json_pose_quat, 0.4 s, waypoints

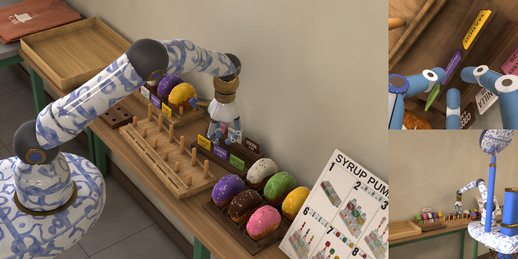R 590 -62 83, 0 1 -100, 99 17 0, 23, tips 0 -19 146, 17 10 146, -17 10 146. Base. Camera -320 -1092 1170, 49 62 -61, 80 -60 3
{"arm": {"position": [0.590, -0.062, 0.083], "rotation": [0.004, -0.644, -0.765, -0.004], "gripper": 0.023, "thumb": [0.000, -0.019, 0.146], "index": [0.017, 0.010, 0.146], "middle": [-0.017, 0.010, 0.146]}, "base": [0.000, 0.000, 0.000]}

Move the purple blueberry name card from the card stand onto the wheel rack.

{"arm": {"position": [0.592, -0.065, 0.049], "rotation": [0.000, -0.644, -0.765, -0.005], "index": [0.016, 0.009, 0.146]}}
